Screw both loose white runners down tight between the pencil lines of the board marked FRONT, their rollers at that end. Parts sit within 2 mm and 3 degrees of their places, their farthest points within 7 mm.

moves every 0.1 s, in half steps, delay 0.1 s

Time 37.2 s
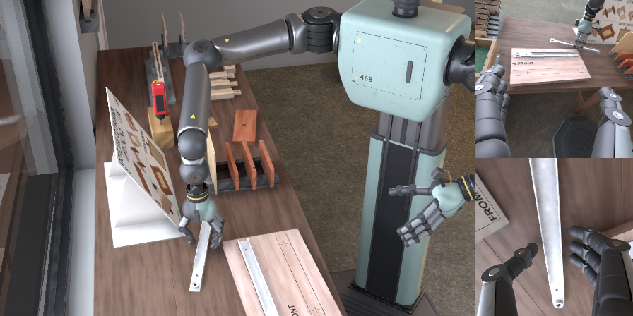C534 R466797594503600500600497492043t500469645i523529646m500529646r477529646e470688658 L590740548412548505500489599126t500576645i523426647m500426647r477426647e709735583

R501510503
hold
hold
R501504503t500501500i500499500m500499500r500499500
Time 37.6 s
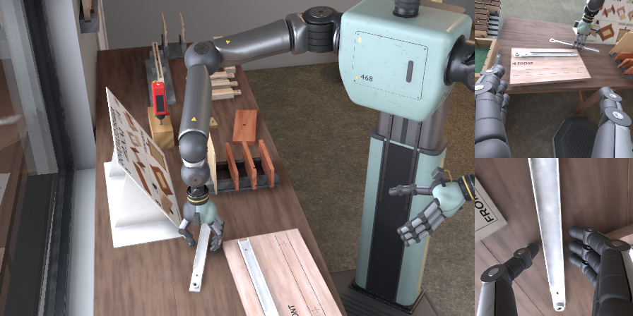C534 R466798594502600499600498491043t500469645i523529646m500529646r477529646e470689657 L590740548412547505500489599126t500576645i523426647m500426647r477426647e709735583

R501498503t500504500i500495500m500495500r500495500
hold
Rt500504500i500495500m500495500r500495500
Rt500504500i500495500m500496500r500496500
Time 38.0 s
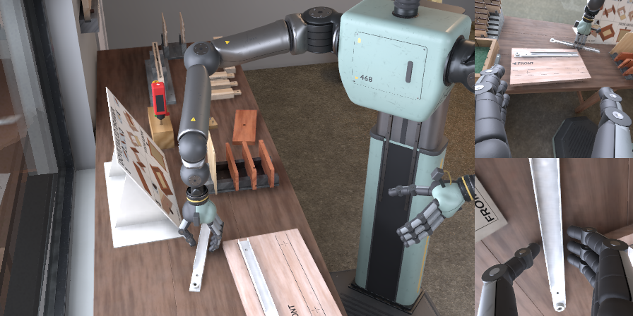C534 R466798594502600500600498492037t500471644i523526646m500526646r477526646e470689658 L590741548412548505500489599126t500576645i523426647m500426647r477426647e709735583

Rt500504500i500496500m500496500r500496500
Rt500504500i500496500m500496500r500496500
Rt500504500i500496500m500496500r500496500
Rt500504500i500496500m500496500r500496500
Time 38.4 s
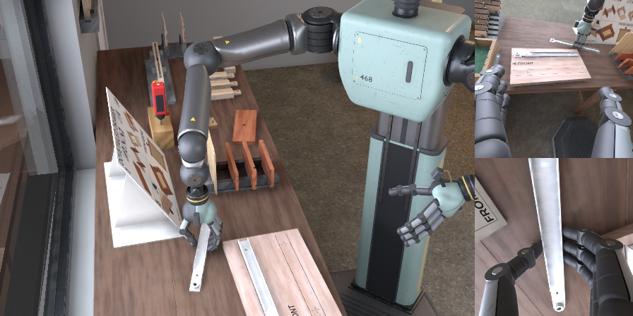C534 R466798594503600500600497492028t500475644i523521646m500521646r477521646e470689658 L590740548412548505500489599126t500576645i523426647m500426647r477426647e709735583

Rt500499500i500495500m500496500r500495500
Rt500501500i500499500m500499500r500499500
Rt500505498i500499499m500499499r500499499
Rt500508498i500499499m500499499r500499499
Ri500498499m500498499r500498499
Ri500497499m500497499r500497499
hold
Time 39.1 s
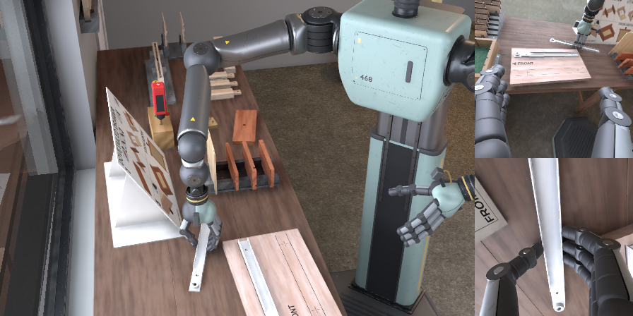C534 R466798594503600500600497492025t500477644i523519646m500519646r477519646e470689658 L590740548412548505500489599126t500576645i523426647m500426647r477426647e709735583

R502494501
R502478501
R502456501
R504438500498500499500
R510430498494500499500
